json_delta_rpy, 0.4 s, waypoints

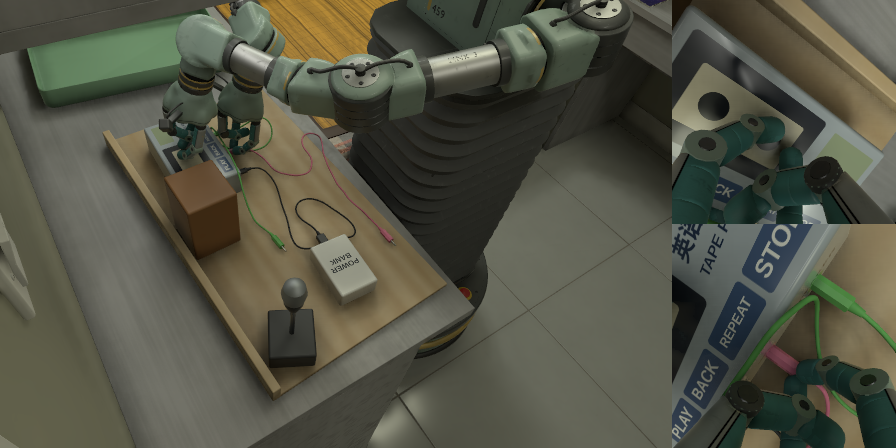R 496 -150 818, 32 1 -95, -95 -4 -32, 25, tips 0 29 102, 7 15 145, -6 14 145. L 592 -151 859, 26 -9 -96, 90 -35 27, 21, tips 0 -28 102, 16 1 145, -11 0 145. Base. Camera 786 586 1578, -39 -48 -79, -84 53 10

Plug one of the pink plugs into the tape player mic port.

{"right": {"position": {"x": 9.2, "y": 0.8, "z": 0.8}, "rotation": {"roll": 0.2, "pitch": -1.4, "yaw": 0.1}, "grip": 0.09, "thumb": {"thumb_x": 0.0, "thumb_y": -0.1, "thumb_z": -0.2}, "index": {"index_x": -12.9, "index_y": -14.1, "index_z": -8.8}, "middle": {"middle_x": 12.8, "middle_y": -12.5, "middle_z": -8.2}}, "left": {"position": {"x": -2.4, "y": -0.6, "z": -8.9}, "rotation": {"roll": 0.0, "pitch": 1.0, "yaw": 0.0}, "grip": 0.25, "thumb": {"thumb_x": 0.0, "thumb_y": 0.0, "thumb_z": -0.9}, "index": {"index_x": -3.4, "index_y": -20.1, "index_z": 2.3}, "middle": {"middle_x": -6.1, "middle_y": -23.9, "middle_z": 2.3}}, "base": {"forward": -0.1, "left": 0.1, "turn_left": 0.0}}
